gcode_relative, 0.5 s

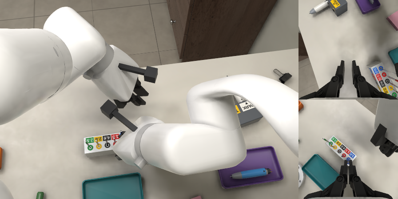R 278 203 121, 34 37 -86, 73 -68 0, 3. L 394 177 111, -16 -51 -85, -95 31 0, 18. Camera 77 166 768, 42 -2 -91, -5 -100 0

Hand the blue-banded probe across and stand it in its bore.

T1 G91 G1 X0.1 Y-0.7 Z-10.6 A0.0 B0.0 C0.0 S0.0
